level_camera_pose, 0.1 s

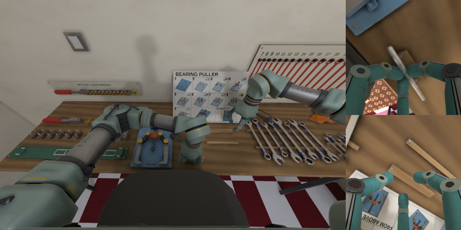R 325 462 371, 0 100 0, -99 0 -11, 37, tips 0 -26 147, 23 13 147, -23 13 147. L 74 535 224, 0 100 0, 2 0 100, 5, tips 0 14 133, 6 -5 132, -8 -5 131. Base. Head 0 46. Camera 563, 0 73 69, 100 0 0
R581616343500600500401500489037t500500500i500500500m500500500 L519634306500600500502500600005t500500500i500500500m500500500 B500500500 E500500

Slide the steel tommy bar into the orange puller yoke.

Ri500501500 L517623308500600501501499600000t500497498i499502498m501502499
